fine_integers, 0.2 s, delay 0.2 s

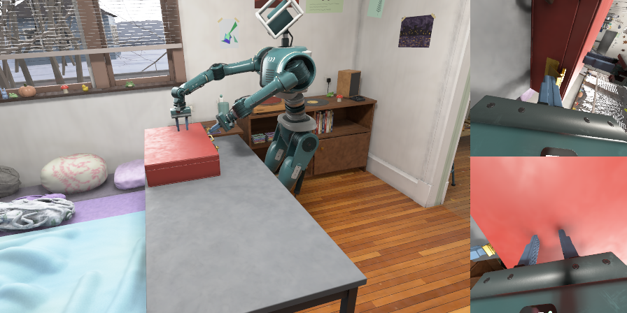R 597 -130 126, 0 -1 -100, 100 9 0, 39. L 432 -160 84, 86 -8 -50, 49 -4 87, 0. Base. Camera 599 1570 666, -16 -90 -40, -98 20 -5
59679,-12972,12553,21130,23185,-99,3932,43218,-16001,8421,16347,14943,8613,0,0,0,0

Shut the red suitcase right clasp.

59687,-12973,11753,21141,23207,-215,3962,44969,-15887,9230,16349,14958,8603,0,-2,-1,-5
